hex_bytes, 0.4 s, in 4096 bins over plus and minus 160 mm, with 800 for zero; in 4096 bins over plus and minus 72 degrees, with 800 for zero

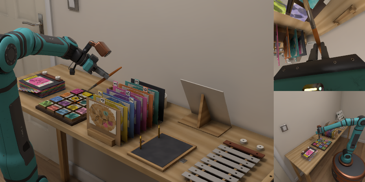R -144 676 1716, 76 64 12, -16 1 99, 12. Camera 817, 0 40 92, 100 0 0

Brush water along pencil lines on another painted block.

BF6A1F53A70F896723FFE
